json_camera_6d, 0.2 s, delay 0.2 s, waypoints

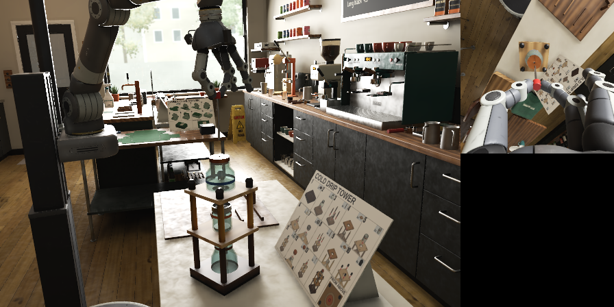R -36 -170 1042, 8 96 28, 71 -25 66, 10, tips 0 -19 175, 30 95 176, 0 15 177, -30 96 176. Base. Camera 1427, -4 -97 -25
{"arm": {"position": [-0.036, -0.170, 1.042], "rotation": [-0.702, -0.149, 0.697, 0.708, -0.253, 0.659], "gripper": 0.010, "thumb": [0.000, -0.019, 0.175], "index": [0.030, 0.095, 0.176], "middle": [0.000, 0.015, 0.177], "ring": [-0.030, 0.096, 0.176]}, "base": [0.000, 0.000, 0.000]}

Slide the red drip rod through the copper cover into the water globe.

{"arm": {"position": [-0.034, -0.141, 1.049], "rotation": [-0.700, -0.148, 0.699, 0.710, -0.246, 0.660], "gripper": 0.000, "thumb": [0.000, 0.008, 0.161], "index": [0.030, 0.095, 0.176], "middle": [0.000, -0.026, 0.152], "ring": [-0.030, 0.096, 0.176]}, "base": [0.000, 0.000, 0.000]}
